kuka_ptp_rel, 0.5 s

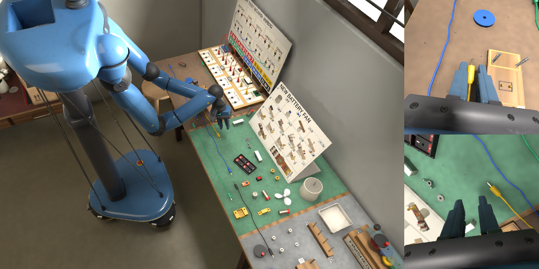R joints -6 12 98 -14 -101 -53, 540 -222 104, 17 -22 -96, -80 54 -27, 25. L joints -31 30 42 -42 -101 -56, 510 129 18, 0 77 -64, 100 0 0, 17. Torso joints 729. Base. Camera 56 -1100 1339, 23 56 -80, 93 -37 0

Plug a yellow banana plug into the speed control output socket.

R: PTP_REL {A1 0.02, A2 -0.05, A3 0.11, A4 0.01, A5 -0.03, A6 -0.02}
L: PTP_REL {A1 0.08, A2 -0.29, A3 0.83, A4 0.22, A5 -0.32, A6 -0.47}
L: GRIP(2.2)
